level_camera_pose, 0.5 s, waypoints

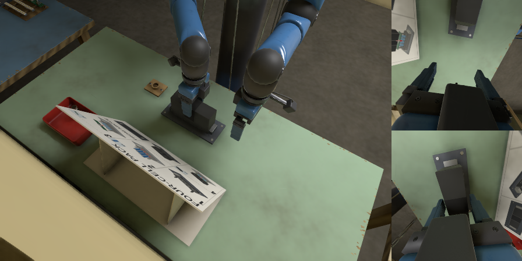R 8 653 483, 0 100 0, -56 -1 -83, 61. L 156 602 384, 0 100 0, 56 0 83, 94. Base. Camera 744, 2 86 51, 100 -2 0
R502663371500600500444499417061 L539651346500600500556500583094 B500500500

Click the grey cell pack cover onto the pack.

R502657371500600499443499418094 L539651346499600500556501583094
